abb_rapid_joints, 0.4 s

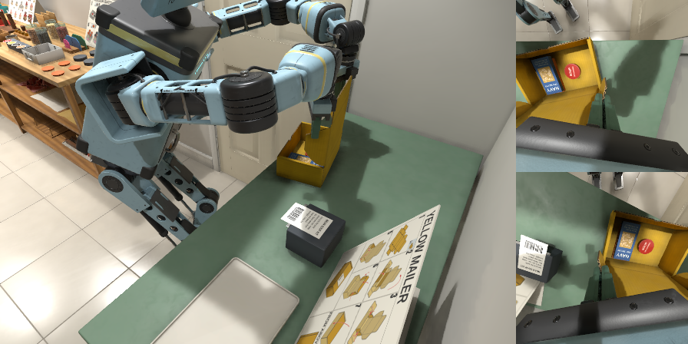R joints 132 28 -101 97 -77 85 60, 510 -116 205, -1 0 -100, -10 99 0, 2. L joints 132 20 -106 73 -74 85 6, 594 125 203, 0 1 -100, 69 72 0, 2. Torso joints 404. Base. Camera 438 -924 715, -9 77 -64, 99 11 0
T_ROB_R: MoveAbsJ [132.4,28.4,-101.2,96.6,-76.5,85.2,60.4], vmax, fine, tool0;
T_ROB_R: g_MoveTo 2.2;
T_ROB_L: MoveAbsJ [131.9,20.4,-105.6,73.4,-73.6,85.0,6.3], vmax, fine, tool0;
T_ROB_L: g_MoveTo 2.2;
Set_torso [404.4];
Set_base [0.0,0.0,0.0];

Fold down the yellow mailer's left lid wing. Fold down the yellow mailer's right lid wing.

T_ROB_R: MoveAbsJ [133.2,25.3,-102.2,95.1,-75.6,84.1,86.6], vmax, fine, tool0;
T_ROB_R: g_MoveTo 3.4;
T_ROB_L: MoveAbsJ [133.1,19.5,-106.8,76.1,-72.5,83.5,34.4], vmax, fine, tool0;
T_ROB_L: g_MoveTo 3.4;
Set_base [0.1,0.0,0.0];
